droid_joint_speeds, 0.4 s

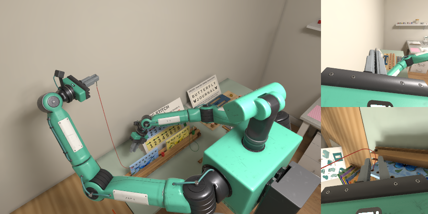R joints 65 0 -78 58 -93 56 -133, 658 196 177, 0 61 -79, 0 -79 -61, 18. L joints 75 37 -10 78 115 -85 -43, 645 301 774, 24 -97 -6, -95 -22 -23, 3. Torso joints 785. Base. Camera -138 554 1279, 60 -45 -66, -63 -77 -5

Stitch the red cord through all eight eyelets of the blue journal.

[-0.01, 0.00, 0.00, -0.01, 0.00, -0.01, -0.01, 0.84, -0.37, -0.03, 0.01, 0.07, 0.05, -0.28, -0.89, 1.00, 0.006, 0.000, 0.000, 0.000]
